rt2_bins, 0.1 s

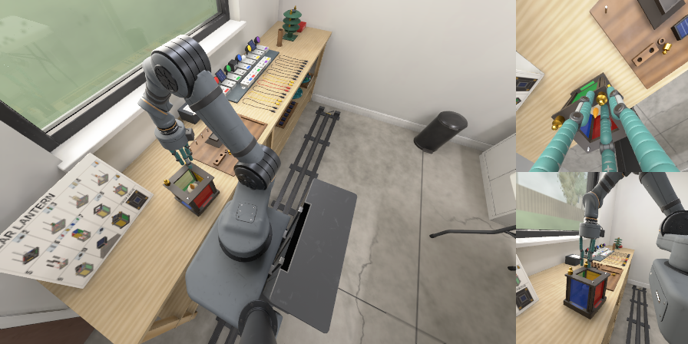R 442 -180 176, 0 1 -100, 2 -100 -1, 31. Base. Camera -31 107 839, 23 -48 -85, -90 -43 0

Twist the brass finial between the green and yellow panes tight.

0 128 128 128 128 128 171 193 128 128 128
